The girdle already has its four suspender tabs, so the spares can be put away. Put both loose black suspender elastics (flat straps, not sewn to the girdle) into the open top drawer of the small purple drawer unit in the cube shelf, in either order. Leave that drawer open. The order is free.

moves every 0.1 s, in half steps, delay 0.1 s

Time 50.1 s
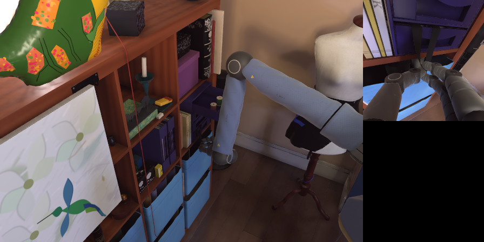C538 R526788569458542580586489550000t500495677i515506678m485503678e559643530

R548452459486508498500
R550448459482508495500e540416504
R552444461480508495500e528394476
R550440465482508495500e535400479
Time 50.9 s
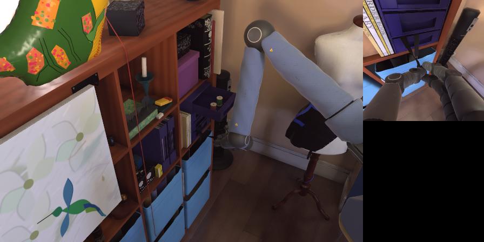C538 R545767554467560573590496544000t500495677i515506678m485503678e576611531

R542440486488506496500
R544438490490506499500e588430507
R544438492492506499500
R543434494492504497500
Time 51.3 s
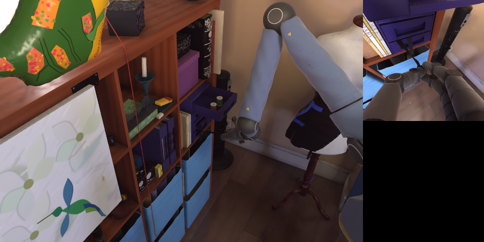C538 R555756551471567569591498541000t500495677i515506678m485503678e594595533

R539428496492502499500
R539424498494502499500
R535412499e606428477
R524400501500498500500e618426467
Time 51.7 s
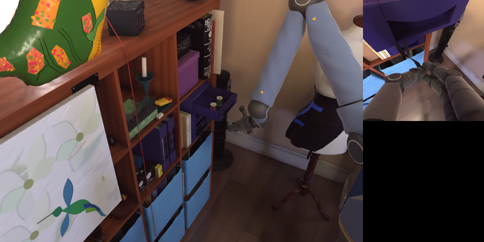C538 R563741551473570566592499539000t500495677i515506678m485503678e615580531

R518392505502496500500e627430464
R509394509504494503500e610434449
R503398510506494503500e602446452
R501406508506494503500e611480488
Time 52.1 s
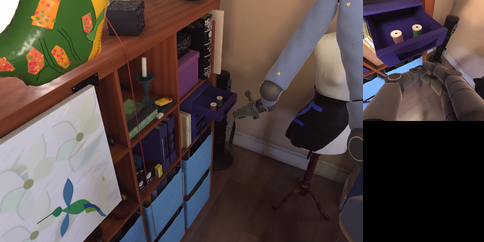C538 R567720552470569565591500542000t500495677i515506678m485503678e640564521

R503414507504494503500e626510522
R507416509506494503500e624526534
R505412509506494503500e618534533
R501406508506494503500e613540531
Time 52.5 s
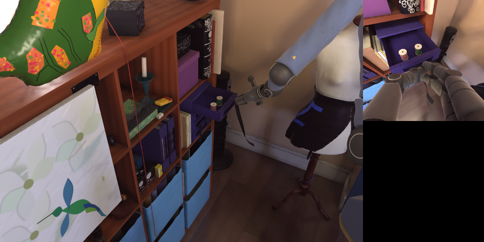C538 R567702554466567566589500546000t500495677i515506678m485503678e665562521

R499398508508492503500e611546530
R497392508508492503500e605550529
R493388509505492505500e592556534
R486388510503492505500e575578555
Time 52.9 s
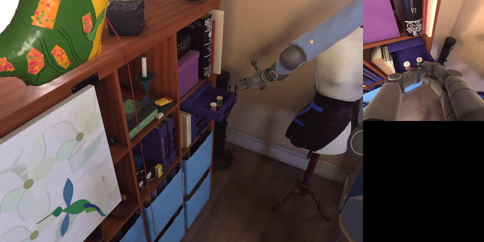C538 R566678556460563567586500552000t500495677i515506678m485503678e694573528

R480390509503490505500e551600578
R476392509503490505500e531580561
R475390508503492505500e521536523
R471390508503492505500e514508500
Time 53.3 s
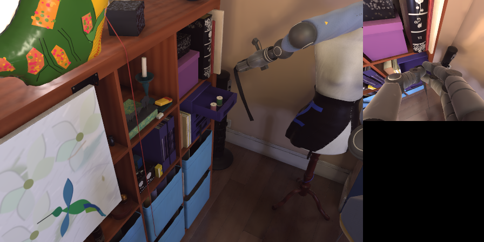C538 R563658559454561564582502557000t500495677i515506678m485503678e702587537

R464394511503490505500e508504501
R454408522501490506500e497508510
R443434532501490506500
R434456539501488506500
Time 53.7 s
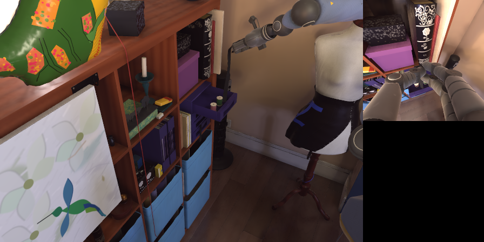C538 R555637561448559562578504562000t500495677i515506678m485503678e704586537

R432476539501490506500
R440488536503492507500
R450492527503492507500
R463494519
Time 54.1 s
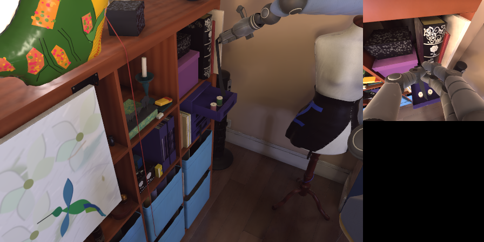C538 R540631571441557558573506568000t500495677i515506678m485503678e695591543

R480496509
hold
hold
hold
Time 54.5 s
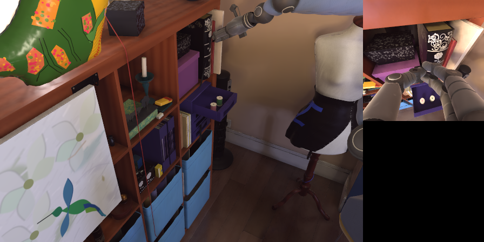C538 R536630573440556557572507569000t500495677i515506678m485503678e693591544

R502498498500498500500
hold
hold
R498524498498502500500
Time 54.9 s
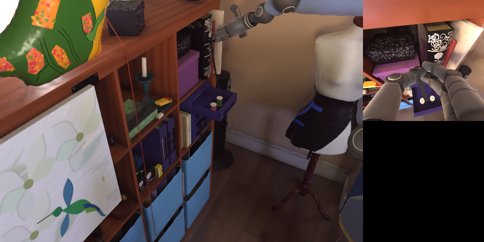C538 R536630573439556556571507570000t500495677i515506678m485503678e694592545

R498550498496502499500
R496572501496502499500
R495578503494502499500
R496584501492502499500
